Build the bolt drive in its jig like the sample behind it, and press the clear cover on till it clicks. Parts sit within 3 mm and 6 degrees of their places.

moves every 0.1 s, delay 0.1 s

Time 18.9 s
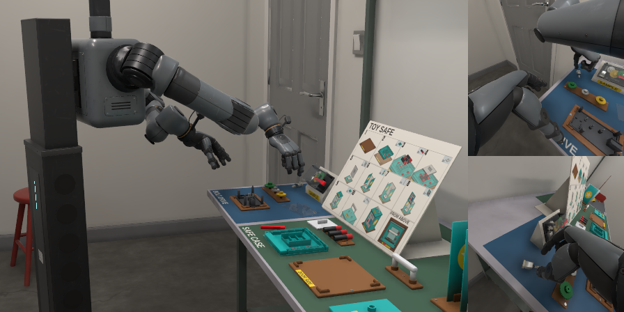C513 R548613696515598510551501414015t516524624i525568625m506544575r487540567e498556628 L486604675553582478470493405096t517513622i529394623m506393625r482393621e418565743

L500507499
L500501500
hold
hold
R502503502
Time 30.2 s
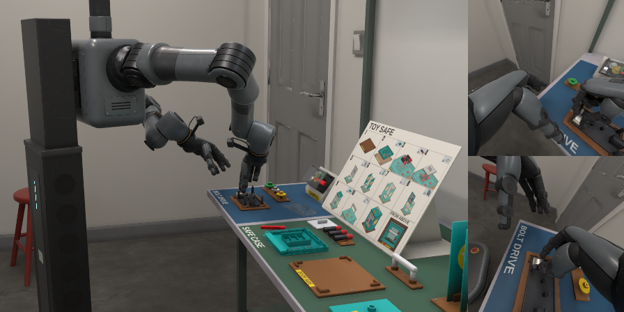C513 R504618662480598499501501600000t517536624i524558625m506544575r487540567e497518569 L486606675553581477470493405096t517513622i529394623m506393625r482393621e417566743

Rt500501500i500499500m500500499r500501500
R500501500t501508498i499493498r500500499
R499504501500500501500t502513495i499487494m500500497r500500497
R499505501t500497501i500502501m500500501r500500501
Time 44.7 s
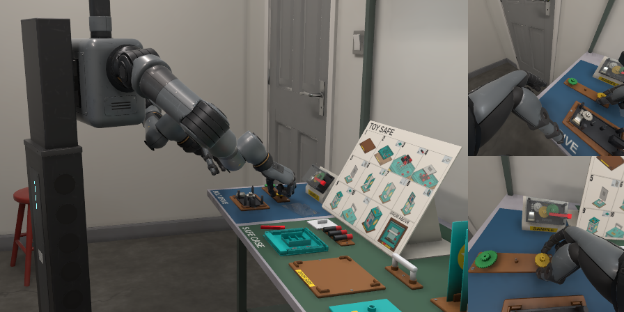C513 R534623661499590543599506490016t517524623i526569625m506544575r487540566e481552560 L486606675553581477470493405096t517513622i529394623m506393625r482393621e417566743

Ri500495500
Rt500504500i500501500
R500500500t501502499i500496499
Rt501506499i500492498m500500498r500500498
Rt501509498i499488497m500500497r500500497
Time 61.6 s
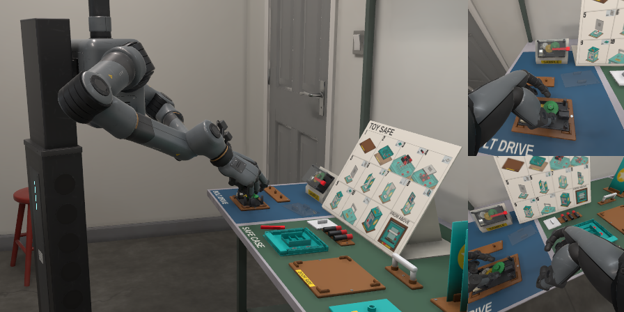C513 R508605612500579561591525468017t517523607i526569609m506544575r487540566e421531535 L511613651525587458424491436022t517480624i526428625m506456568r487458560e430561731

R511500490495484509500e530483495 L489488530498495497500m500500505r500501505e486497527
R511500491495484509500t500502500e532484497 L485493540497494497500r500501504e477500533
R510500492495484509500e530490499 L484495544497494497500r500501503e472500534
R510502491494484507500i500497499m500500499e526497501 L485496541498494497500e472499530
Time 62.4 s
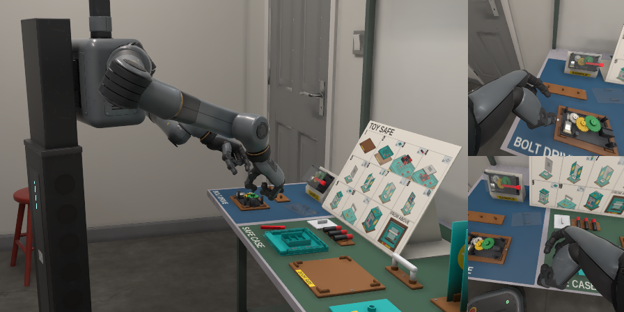C513 R516607603461585535592539507012t517525607i526565609m506544575r487540566e442528535 L502607678538582457433492427021t517480624i526428625m506456574r487460566e413559753

R509507490490485497500m500500499e508518504
R509507491490484497500e512511504
R509507491490484498500
R509508491489484498500
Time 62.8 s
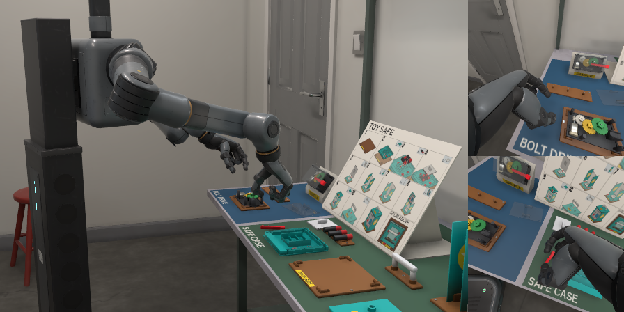C513 R520610598459590513590538523011t517527608i526565609m506544575r487540566e447532536 L501607680538582457433493426021t517480624i526428625m506456574r487460566e412559753

R509508492490485497500
R508508492490485497500
R508508492490485497500
R507507491491486497500
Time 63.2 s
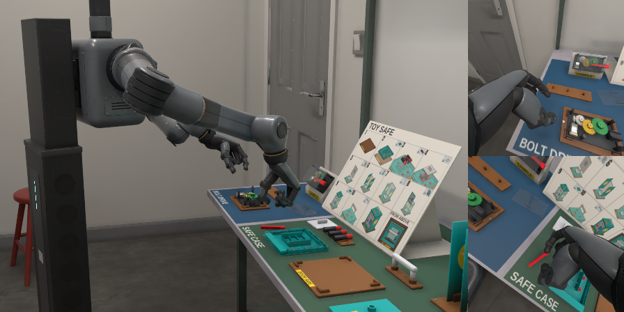C513 R523614593462592489584539537011t517527608i526565609m506544575r487540566e455528538 L501607680538582457433493426021t517480624i526428625m506456574r487460566e412559753

R506506493492487498500
R505505494493490498500
R504504496495493498500
R502502498498496499500
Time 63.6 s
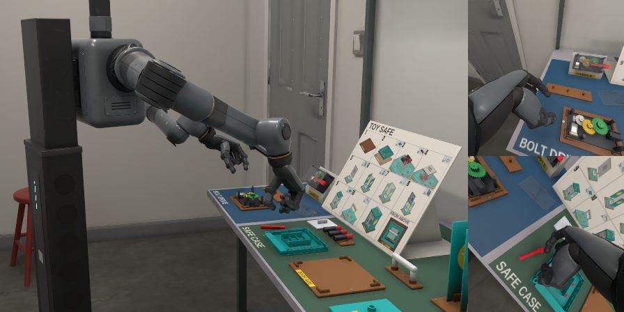C513 R526616590469591473578541547011t517527608i526565609m506544575r487540566e459526539 L501607680538582457433493426021t517480624i526428625m506456574r487460566e412559753

hold
hold
R499500500500500500500
hold
hold
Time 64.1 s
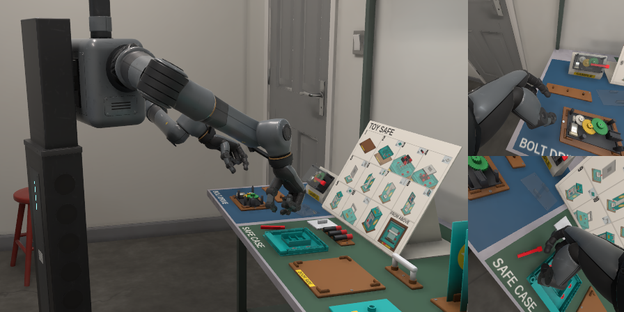C513 R527617589470591471577541549011t517527608i526565609m506544575r487540566e459526539 L501607680538582457433493426021t517480624i526428625m506456574r487460566e412559753

R500500500e499504500
Re492519499
Re485533499
R499500499e483540502
Re483541505
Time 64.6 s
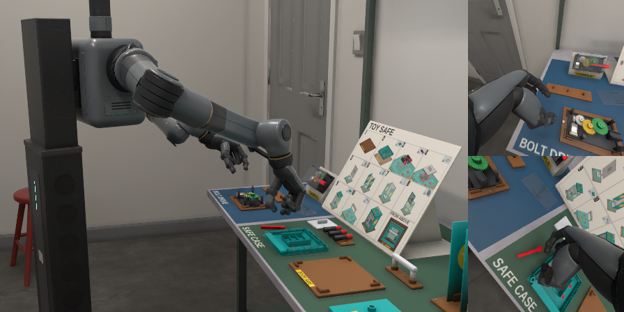C513 R527617590470591471577541549011t517527608i526565609m506544575r487540566e454537539 L501607680538582457433492426021t517480624i526428625m506456574r487460566e412559753

Re485540509
R500500500e486539512
R499501499e487539515
Re488538518
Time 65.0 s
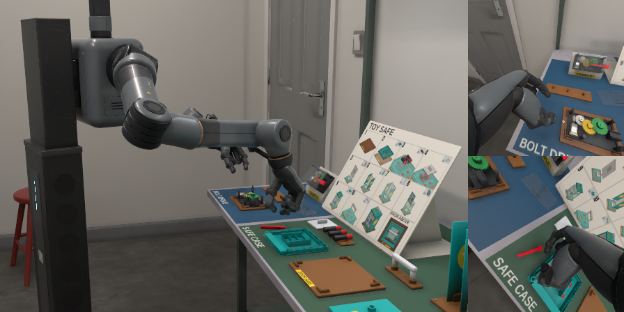C513 R527617589470591471577541549011t517527608i526565609m506544575r487540566e447555544 L501607680538582457433493426021t517480624i526428625m506456574r487460566e412559753

R499500500499500501500e490536521
Re493528519
hold
R500500500
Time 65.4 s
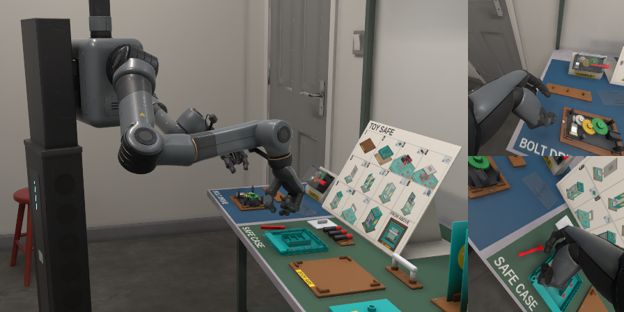C513 R527617590470591471577541549011t517527608i526565609m506544575r487540566e444566551 L501607680538582457433493426021t517480624i526428625m506456574r487460566e412559753

hold
hold
R501507501
R502514502501500499500
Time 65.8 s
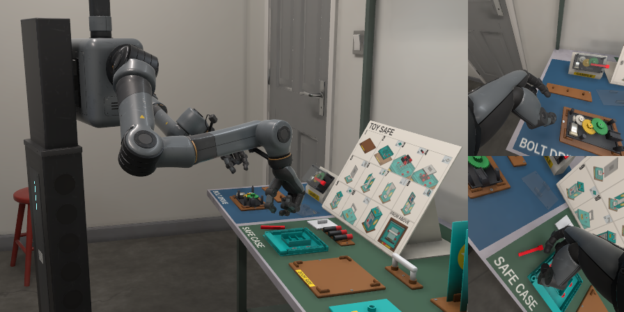C513 R527617590470591470577542549011t517527608i526565609m506544575r487540566e444566551 L501607680538582457433493426021t517480624i526428625m506456574r487460566e412559753

R502515502
R501513502
R501509501
R500506501
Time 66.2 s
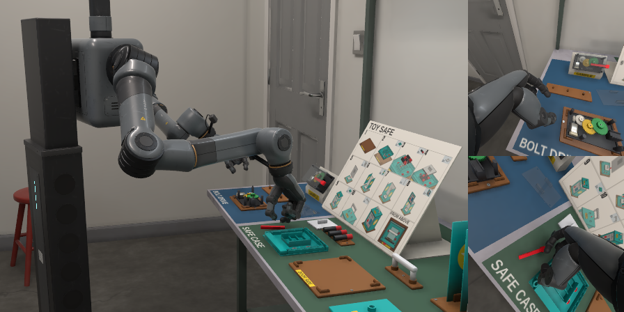C513 R527623590470591471577541549011t517527608i526565609m506544575r487540566e444568552 L501607680538582457433493426021t517480624i526428625m506456574r487460566e412559753

R500505500
R500505500
hold
Ri500501501
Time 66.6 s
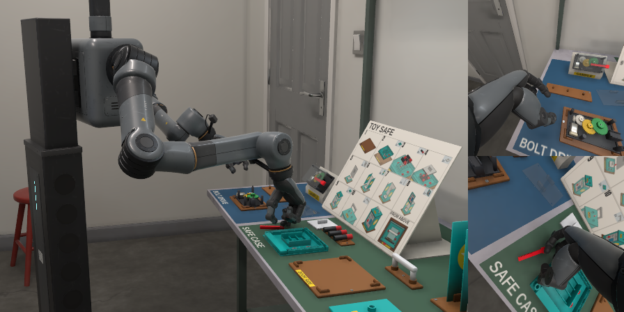C513 R528625591471591471577540549011t517527608i526564608m506544575r487540566e444568553 L501607680538582457433493426021t517480624i526428625m506456574r487460566e412559753

hold
Ri500502502
hold
R499502501i500503502
R499502502
R498502503i500504502
R498502504
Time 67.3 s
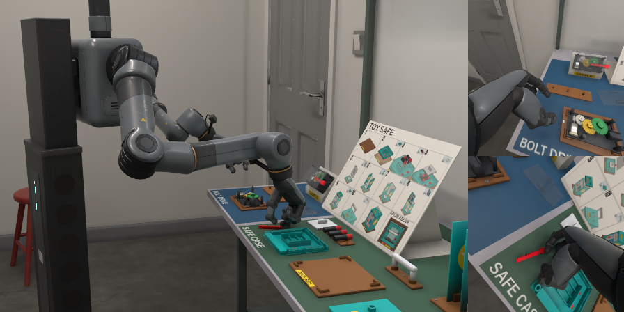C513 R528625591471591472577540549010t517527608i526564608m506544575r487540566e444568553 L501607680538582457433493426021t517480624i526428625m506456574r487460566e412559753

R498502504
R498502504i500505502
R498502503
R498502503
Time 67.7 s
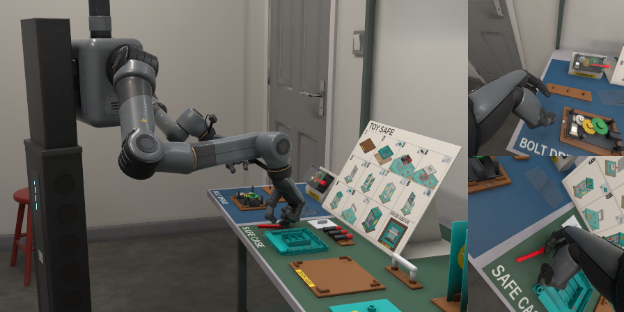C513 R527625593471591472577540549011t517527608i526565609m506544575r487540566e444568553 L501607680538582457433493426021t517480624i526428625m506456574r487460566e412559753

R498502503i500505502
R498502503
R498503503
R498503504
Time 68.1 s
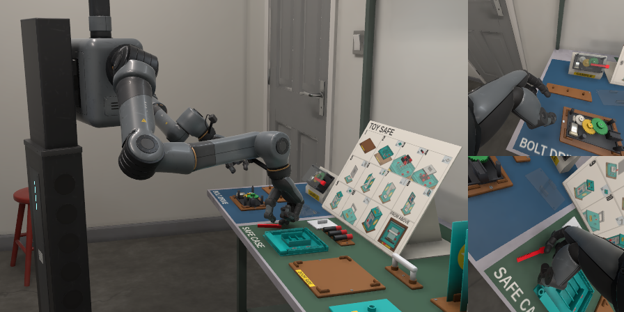C513 R527625594471591472577540549011t517527608i526565608m506544575r487540566e444569553 L501607680538582457433493426021t517480624i526428625m506456574r487460566e412559753

R498503504
R498503503
R498502503i500505503
R498502504
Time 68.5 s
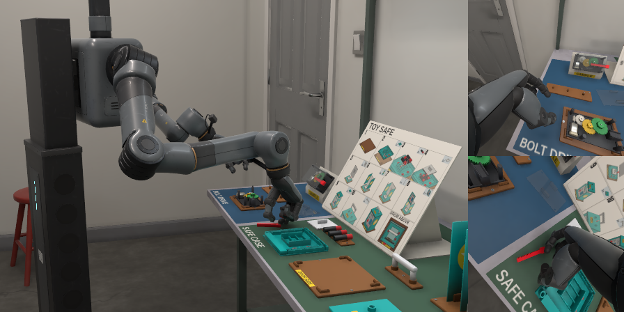C513 R527625595471591472577540549011t517527608i526565608m506544575r487540566e444569554 L501607680538582457433493426021t517480624i526428625m506456574r487460566e412559753

R498502504
R498501503
R499497502
R500493501
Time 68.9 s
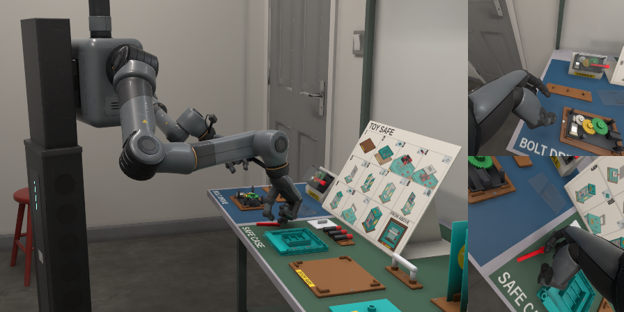C513 R526624597471591472577540549012t517527608i526568610m506544575r487540566e444569554 L501607680538582457433493426021t517480624i526428625m506456574r487460566e412559753

R501493501501498499500
R501496501503495498500i500497498
R500498501505492497500i500496498
R501499502507489496500
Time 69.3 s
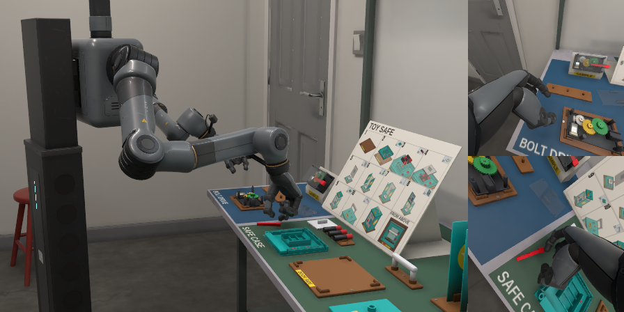C513 R527622597475593474575536556012t517527607i526568610m506544575r487540566e443568553 L501607680538582457433493426021t517480624i526428625m506456574r487460566e412559753

R502500502509487496500i500498499
R503500502510486495500
R503500503510485495500
R502500503510485495500
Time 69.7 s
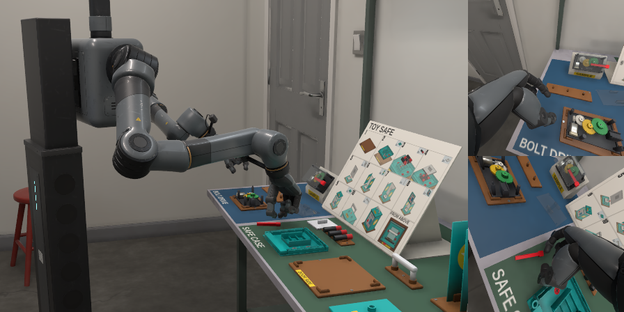C513 R528622599487598483563522575011t517527608i526566609m506544575r487540566e440567551 L501607680538582457433493426021t517480624i526428625m506456574r487460566e412559753

R502500502509485494500
R503501502509486494500
R503501502509487496500
R502501502508488497500
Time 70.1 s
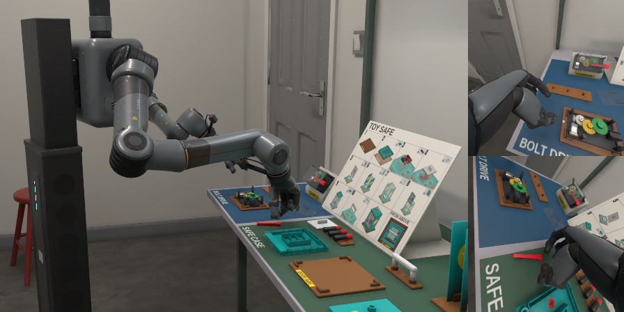C513 R529622600496600493549508587011t517527608i526566609m506544575r487540566e438567551 L501607680538582457433493426021t517480624i526428625m506456574r487460566e412559753

R502500502506491497500
R502500502504494497500
R501500501502497499500
R500500500501499500500
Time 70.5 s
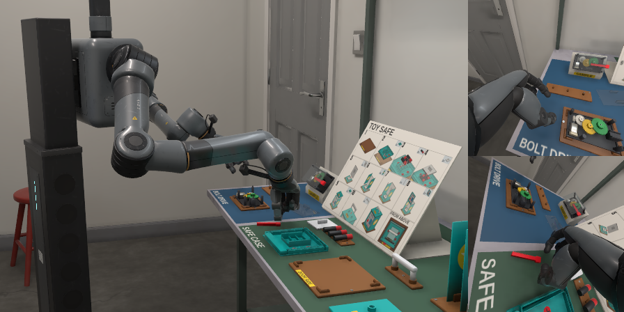C513 R530622601501600501538499593011t517527608i526566609m506544575r487540566e439567551 L501607680538582457433493426021t517480624i526428625m506456574r487460566e412559753

hold
hold
R499501501500498500500
R498503502500497500500
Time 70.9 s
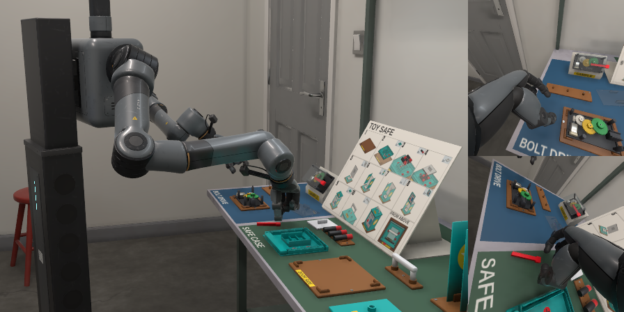C513 R530623601501600501537498593011t517527608i526566609m506544575r487540566e439567551 L501607680538582457433493426021t517480624i526428625m506456574r487460566e412559753

R498504502500497500500
R499506502500497500500
R499508501
R499509501
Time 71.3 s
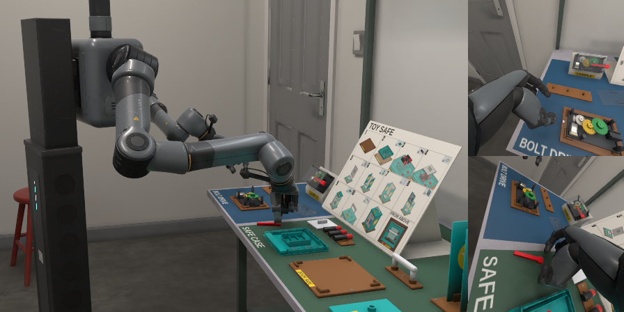C513 R530625602501600502533498594011t517527608i526566609m506544575r487540566e440567551 L501607680538582457433493426021t517480624i526428625m506456574r487460566e412559753

R500509500
R500509500
hold
hold
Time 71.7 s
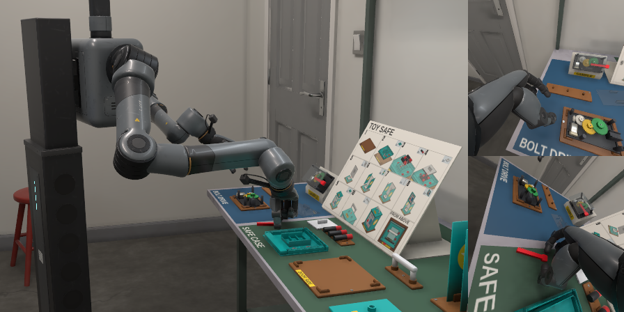C513 R530629602501600502533498594011t517527607i526566609m506544575r487540566e440568552 L501607680538582457433493426021t517480624i526428625m506456574r487460566e412559753

R500500500
hold
Rt500502500i500497500
Rt500504500i500495500
hold
Rt500503500i500495500
Rt500502500i500495500
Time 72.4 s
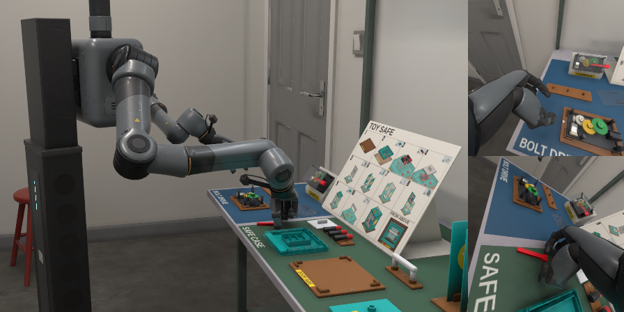C513 R530629602501600502533498594006t517530607i525561609m506544575r487540566e440568552 L501607680538582457433493426021t517480624i526428625m506456574r487460566e412559753

Rt500502500i500495500
Rt500497500i500499500
Rt500500499i500499499
Rt501503498i500497497m500500497r500500498
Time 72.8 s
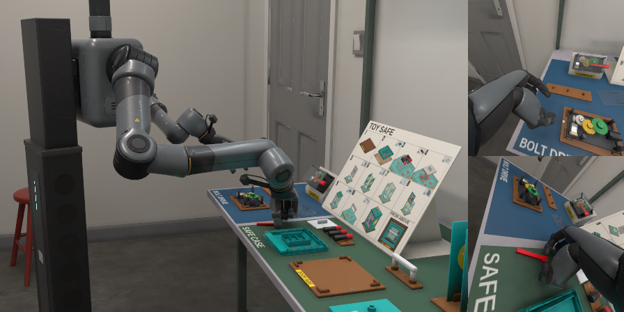C513 R530629602501600502533498594004t517530608i525558609m506544575r487540566e440568552 L501607680538582457433493426021t517480624i526428625m506456574r487460566e412559753

Rt501505498i500495497r500500497
Rm500500497
Rt500505499i499494498m500500497r500500497
Rm500500497r500500497
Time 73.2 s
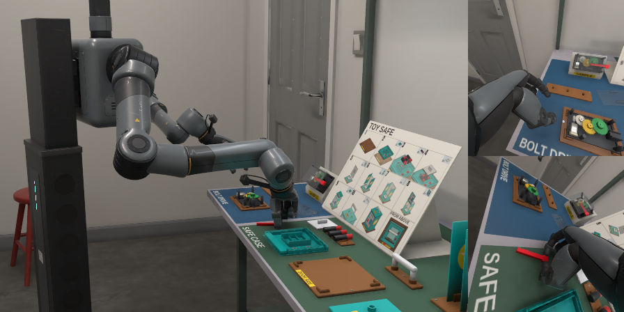C513 R530629602501600502533498594003t518531607i525557608m506544571r487540563e440568552 L501607680538582457433493426021t517480624i526428625m506456574r487460566e412559753

R500497500t501506499m500500497
R500494500i499494497m500500497r500500497
R500492500m500500497
R500491500
